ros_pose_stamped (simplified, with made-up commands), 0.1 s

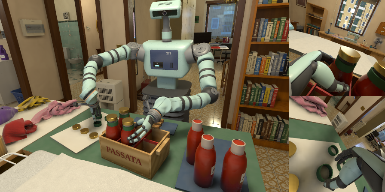R 484 -286 63, 0 1 -100, -93 -37 0, 55, tips 12 6 104, 18 73 105, 3 73 106. L 674 33 138, 46 -77 -44, -86 -51 -1, 58, tips 10 -6 105, 17 -76 107, 3 -78 105. Base. Camera 1214 334 534, -86 -37 -36, -38 92 -3
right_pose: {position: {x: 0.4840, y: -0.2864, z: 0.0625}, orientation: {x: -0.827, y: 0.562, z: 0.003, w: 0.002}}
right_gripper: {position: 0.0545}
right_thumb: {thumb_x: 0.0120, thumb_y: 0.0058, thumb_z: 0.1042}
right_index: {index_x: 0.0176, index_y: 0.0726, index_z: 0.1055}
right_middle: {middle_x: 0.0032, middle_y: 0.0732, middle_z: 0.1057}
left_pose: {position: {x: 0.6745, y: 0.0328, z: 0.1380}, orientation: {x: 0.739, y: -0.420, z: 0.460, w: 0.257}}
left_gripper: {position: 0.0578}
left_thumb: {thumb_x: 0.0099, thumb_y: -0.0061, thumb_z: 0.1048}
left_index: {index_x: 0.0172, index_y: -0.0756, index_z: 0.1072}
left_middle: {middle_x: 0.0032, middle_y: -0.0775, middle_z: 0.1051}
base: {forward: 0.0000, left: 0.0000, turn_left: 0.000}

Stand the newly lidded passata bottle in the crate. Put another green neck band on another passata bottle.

right_pose: {position: {x: 0.4832, y: -0.2866, z: 0.0627}, orientation: {x: -0.827, y: 0.562, z: 0.002, w: 0.002}}
right_gripper: {position: 0.0542}
right_thumb: {thumb_x: 0.0122, thumb_y: 0.0059, thumb_z: 0.1042}
right_index: {index_x: 0.0176, index_y: 0.0724, index_z: 0.1055}
right_middle: {middle_x: 0.0032, middle_y: 0.0730, middle_z: 0.1057}
left_pose: {position: {x: 0.6741, y: 0.0333, z: 0.1423}, orientation: {x: 0.738, y: -0.421, z: 0.461, w: 0.257}}
left_gripper: {position: 0.0430}
left_thumb: {thumb_x: 0.0155, thumb_y: -0.0463, thumb_z: 0.0948}
left_index: {index_x: 0.0163, index_y: -0.0532, index_z: 0.1063}
left_middle: {middle_x: 0.0040, middle_y: -0.0595, middle_z: 0.1027}
base: {forward: 0.0001, left: 0.0002, turn_left: 0.000}
